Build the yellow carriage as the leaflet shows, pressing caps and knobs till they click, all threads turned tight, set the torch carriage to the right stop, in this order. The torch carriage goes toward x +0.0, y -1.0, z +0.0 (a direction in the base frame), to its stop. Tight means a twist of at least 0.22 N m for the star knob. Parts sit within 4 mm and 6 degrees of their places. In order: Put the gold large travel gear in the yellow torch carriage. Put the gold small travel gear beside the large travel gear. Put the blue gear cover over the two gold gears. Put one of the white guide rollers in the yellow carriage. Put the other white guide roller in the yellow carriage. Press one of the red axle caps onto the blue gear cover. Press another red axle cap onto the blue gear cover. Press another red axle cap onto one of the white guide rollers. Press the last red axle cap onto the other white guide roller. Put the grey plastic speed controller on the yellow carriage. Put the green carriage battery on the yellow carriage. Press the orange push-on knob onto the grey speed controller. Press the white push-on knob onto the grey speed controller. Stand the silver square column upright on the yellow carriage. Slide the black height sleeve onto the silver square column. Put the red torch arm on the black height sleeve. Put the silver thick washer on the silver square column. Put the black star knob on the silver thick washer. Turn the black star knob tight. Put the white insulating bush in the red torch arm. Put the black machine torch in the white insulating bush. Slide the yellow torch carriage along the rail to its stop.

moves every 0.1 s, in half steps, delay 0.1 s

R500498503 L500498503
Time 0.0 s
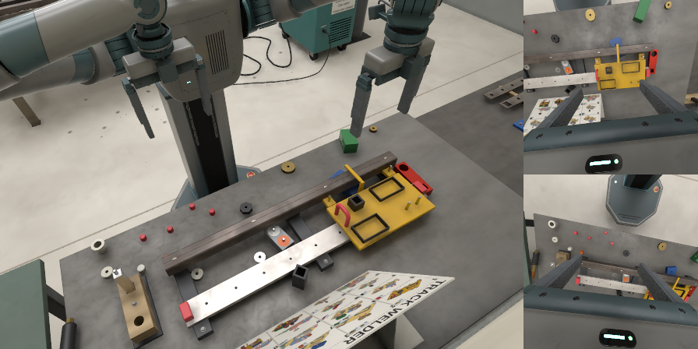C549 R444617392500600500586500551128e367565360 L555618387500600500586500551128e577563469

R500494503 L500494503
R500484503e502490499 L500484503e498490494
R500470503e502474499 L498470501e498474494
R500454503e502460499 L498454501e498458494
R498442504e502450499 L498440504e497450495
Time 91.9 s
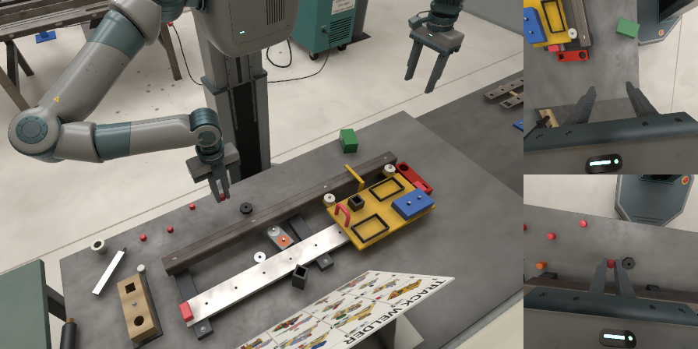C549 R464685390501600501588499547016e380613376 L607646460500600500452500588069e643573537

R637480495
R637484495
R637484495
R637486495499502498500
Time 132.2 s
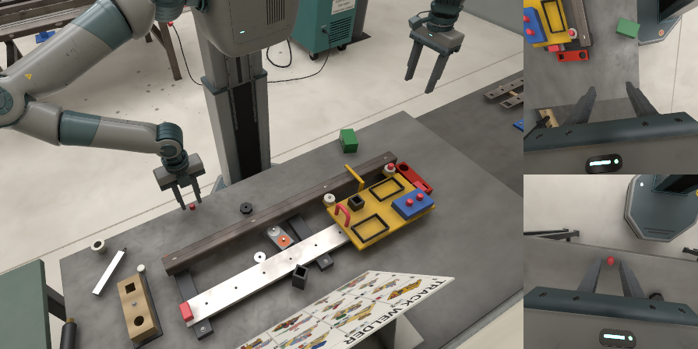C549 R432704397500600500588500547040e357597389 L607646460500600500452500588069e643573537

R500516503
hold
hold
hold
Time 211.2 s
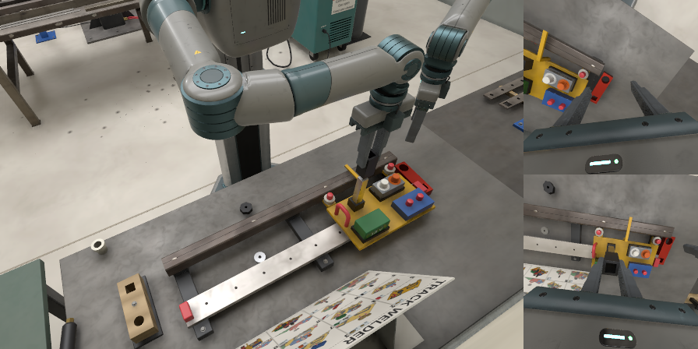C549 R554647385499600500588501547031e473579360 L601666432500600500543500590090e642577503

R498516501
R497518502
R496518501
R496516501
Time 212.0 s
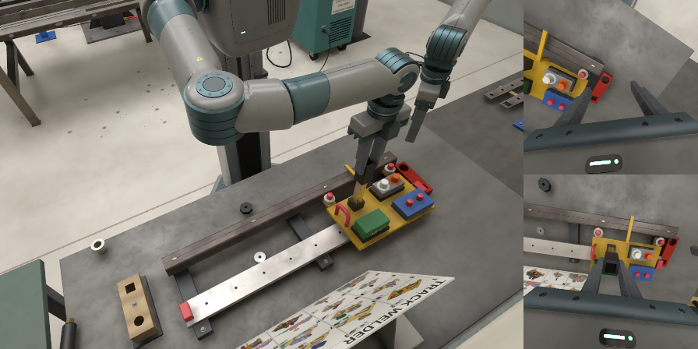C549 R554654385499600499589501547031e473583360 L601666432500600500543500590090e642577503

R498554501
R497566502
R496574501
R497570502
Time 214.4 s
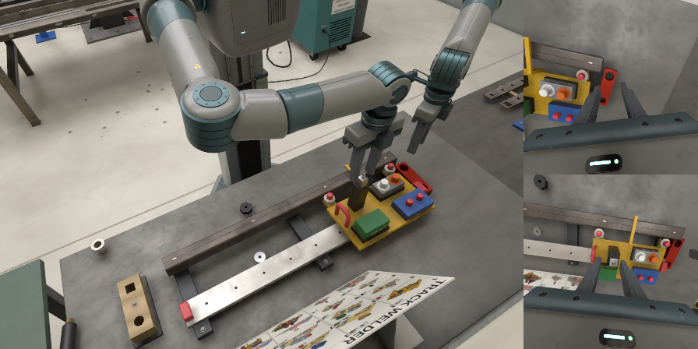C549 R551657384500600500589500546041e470586360 L604678424500600501569500573045e641581496

R389458476 L513560459500546500500e483526453
R377492472 L511562460499546498500e482530454
R371516472 L510560469499542498500
R373530473 L506558481499532498500
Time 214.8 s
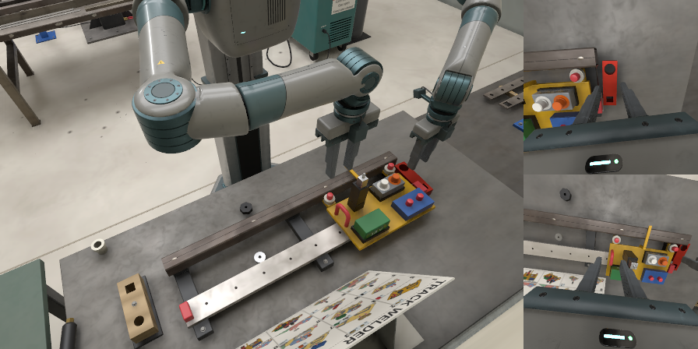C549 R534650379501600500588500547041e455581355 L607689417500600501586500551045e638586489

R374536475 L503544490497520500500
R374538475 L500524497
R379540476
R388540477
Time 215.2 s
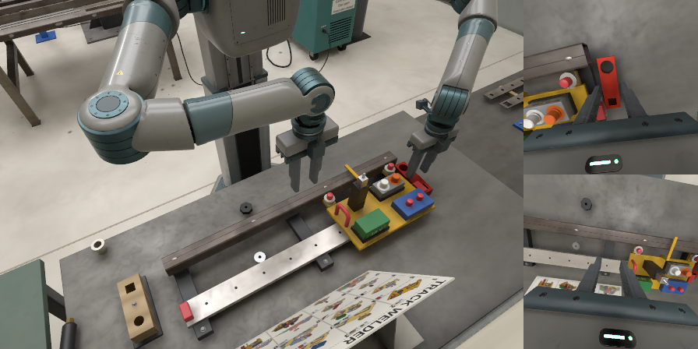C549 R510657374500600500589500547041e427584353 L607696415500600500591500541045e636590486

R411542482
R443544489
R471538494
hold
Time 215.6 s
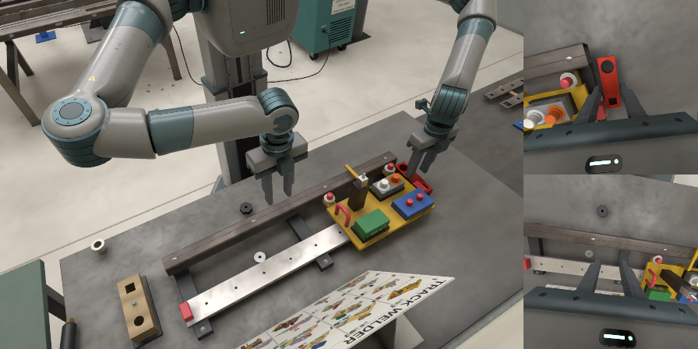C549 R498665371500600500588500547041e415588355 L607696415500600500591500541045e636590486

hold
hold
L498498501
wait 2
L495500503502500499500
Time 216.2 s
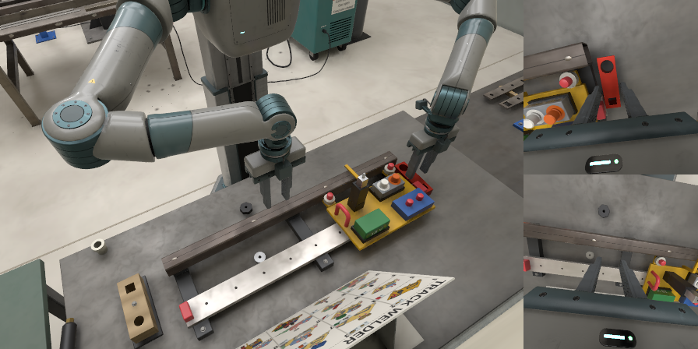C549 R498666371500600500589500547041e415589355 L607696415500600500591500541045e636590486

L493500505
L493500505
L495504503
L497518502
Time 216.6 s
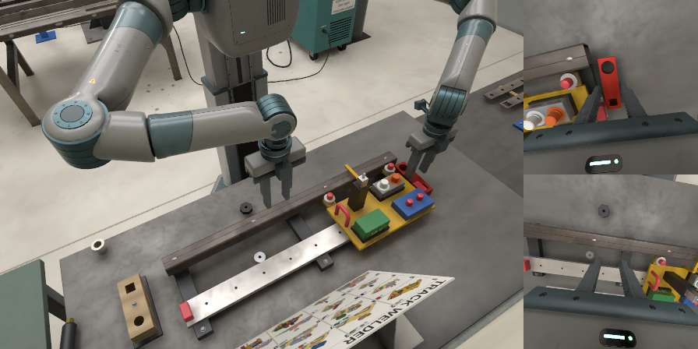C549 R498666371500600500589500547041e415589355 L607697416500600500591499541045e636591486

L500534503
L500544503
L500544503
L498532501500500500500
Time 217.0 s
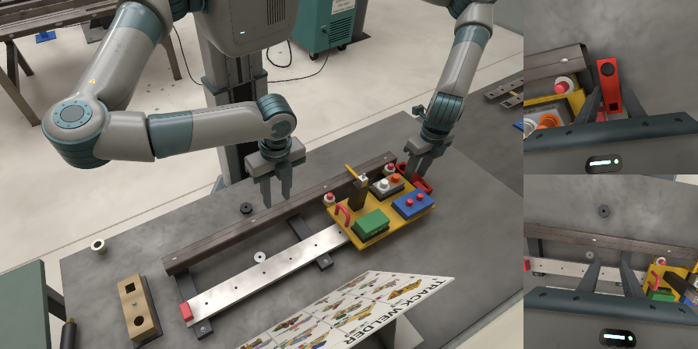C549 R498666371500600500589500547041e415589355 L607703416500600501591500541045e635595485

L498520501
hold
hold
hold
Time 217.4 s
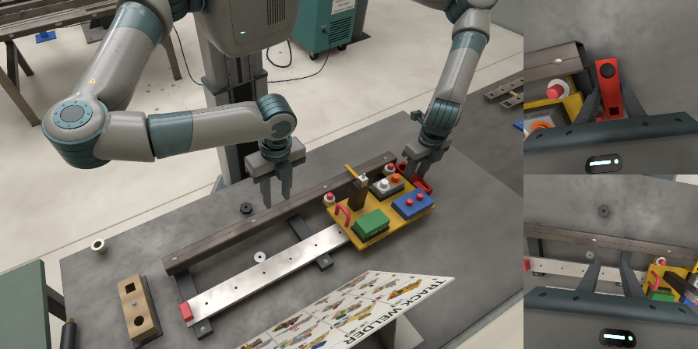C549 R498666371500600500589500547041e415588355 L607706416500600501591500541045e634596484

L500500503500500500460
L500500503500500500460
L498500501500500500461
hold
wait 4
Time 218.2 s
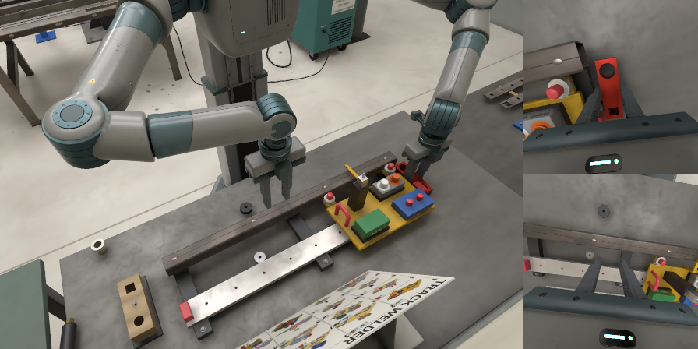C549 R498666371500600500589500547041e415589355 L607706416500600501591500541040e634596484

L500484503
L500466503e506478501
L500436500e511462505
Re503494498 L497410500e513450508
L494386499500498500500e514442510
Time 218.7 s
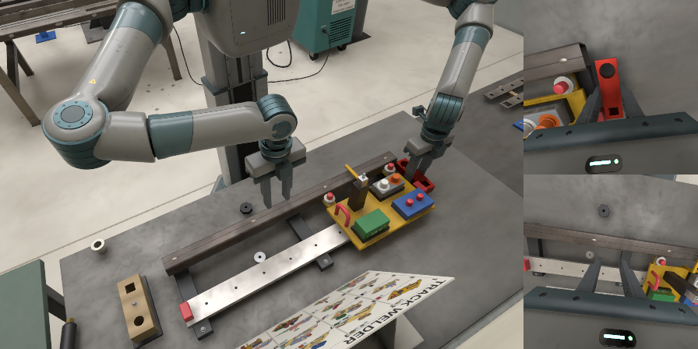C549 R498666371500600500589500547041e415589355 L607700416500600501591500541040e635593485

L486374498e512438506
L462378488500498500500e503440488
L435390478500498500500e493452466
L407410466e480460438
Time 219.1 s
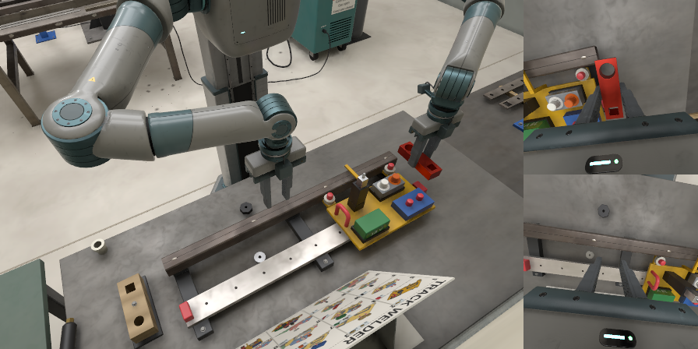C549 R498666371500600500589500547041e415588355 L603680414500600500591500542040e638583487

L390424460500496500500
L382434459
L380438460501496502500
L382438459
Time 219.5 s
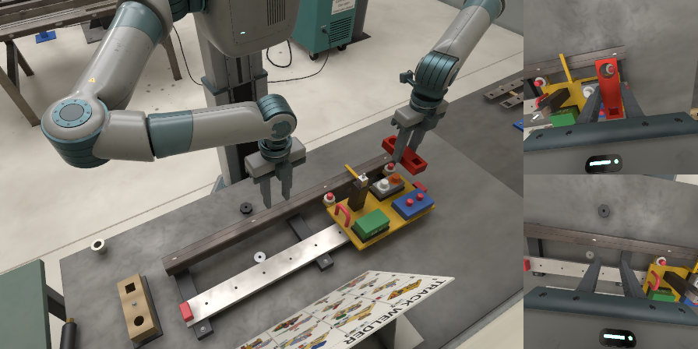C549 R498666371500600500589500547041e415588355 L585668408500600500590499544040e634577476

L382438459500496500500e445472406
L383440461500496500500e441468407
L383440461
L387444463500498500500
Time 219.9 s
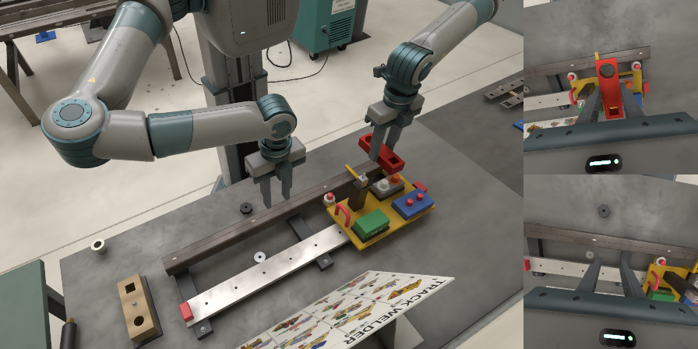C549 R498666371500600500589500547041e415588355 L566658400500600501589499546040e625572460

L398452467500498500500
L429482477
L460512489
L486522498
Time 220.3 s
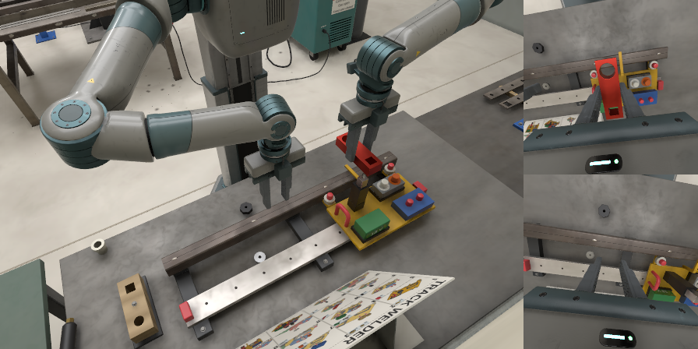C549 R497666371500600500589500547041e415588355 L549653394501600501588499547040e614570446

hold
R501498504
hold
hold
